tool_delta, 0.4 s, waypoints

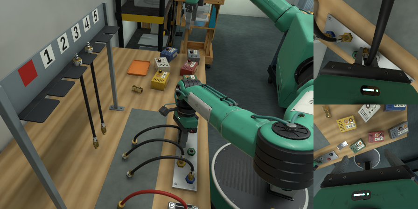R 171 336 1001, 0 100 0, 35 0 94, 110. L 114 613 509, -5 96 -29, -26 27 93, 17. Camera 1450, 2 64 76, 100 -4 0

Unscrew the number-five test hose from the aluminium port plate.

R498499499500500500500 L499500503501500500514
